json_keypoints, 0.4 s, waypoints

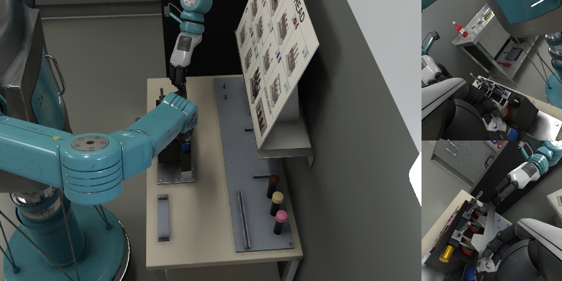R 468 -81 177, 0 0 -100, 30 95 0, 19, tips 15 30 124, 24 64 125, 6 63 125. L 469 124 178, 0 0 -100, 36 93 0, 18, tips 15 -29 124, 24 -62 126, 7 -64 125. Base. Camera 447 -846 1075, 7 64 -77, 100 -9 2
{"right": {"points": [468.0, -80.5, 297.5, 461.8, -99.1, 177.5, 473.4, -62.3, 177.4], "thumb": [15.3, 29.6, 124.0], "index": [24.0, 63.6, 124.9], "middle": [5.8, 62.8, 125.4]}, "left": {"points": [468.6, 124.7, 297.7, 475.6, 142.1, 177.7, 461.8, 106.3, 177.8], "thumb": [15.4, -29.4, 124.5], "index": [24.1, -61.8, 125.6], "middle": [6.5, -63.6, 124.9]}, "base": [0.0, 0.0, 0.000]}

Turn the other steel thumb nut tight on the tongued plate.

{"right": {"points": [467.6, -79.9, 297.3, 459.1, -88.9, 177.4, 473.6, -70.5, 177.3], "thumb": [17.3, 51.7, 115.9], "index": [22.4, 55.1, 121.9], "middle": [5.9, 52.7, 120.3]}, "left": {"points": [467.8, 123.0, 297.8, 476.5, 131.9, 177.9, 460.9, 114.5, 177.8], "thumb": [17.2, -52.4, 116.7], "index": [21.3, -48.6, 120.9], "middle": [6.1, -54.1, 121.0]}, "base": [0.2, -0.1, 0.000]}
